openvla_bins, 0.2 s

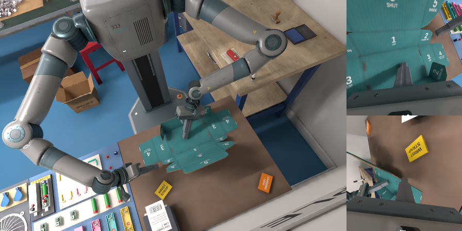R -82 239 971, 70 -4 71, -60 50 62, 0. L 60 102 1053, -14 82 55, -95 5 -32, 0. Base. Camera 999, -12 -46 -88

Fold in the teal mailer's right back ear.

153 123 138 136 125 129 0 128 128 128 128 128 128 1 128 128 128
